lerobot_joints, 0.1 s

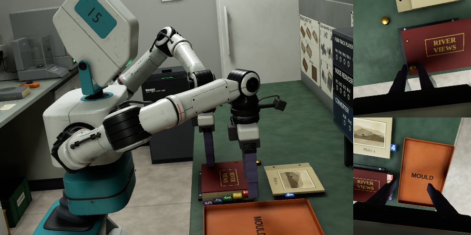R joints 123 45 -111 84 -68 95 34, 503 -292 102, 1 0 -100, 2 -100 0, 96. L joints 131 6 -118 95 -48 70 70, 399 -8 53, 0 0 -100, 0 -100 0, 31. Torso joints 240. Camera 443 -1336 608, -10 95 -29, 99 7 -11
{"right_j1.pos": 122.8, "right_j2.pos": 45.5, "right_j3.pos": -111.0, "right_j4.pos": 83.7, "right_j5.pos": -68.1, "right_j6.pos": 95.4, "right_j7.pos": 34.3, "right_grip.pos": 75, "left_j1.pos": 131.4, "left_j2.pos": 6.0, "left_j3.pos": -118.0, "left_j4.pos": 94.8, "left_j5.pos": -47.9, "left_j6.pos": 69.9, "left_j7.pos": 70.1, "left_grip.pos": 24, "t1.pos": 240.1}

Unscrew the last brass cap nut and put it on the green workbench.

{"right_j1.pos": 122.9, "right_j2.pos": 45.4, "right_j3.pos": -111.0, "right_j4.pos": 83.6, "right_j5.pos": -68.1, "right_j6.pos": 95.5, "right_j7.pos": 34.3, "right_grip.pos": 75, "left_j1.pos": 127.3, "left_j2.pos": 7.9, "left_j3.pos": -113.3, "left_j4.pos": 94.4, "left_j5.pos": -52.6, "left_j6.pos": 73.8, "left_j7.pos": 42.8, "left_grip.pos": 24, "t1.pos": 239.2}
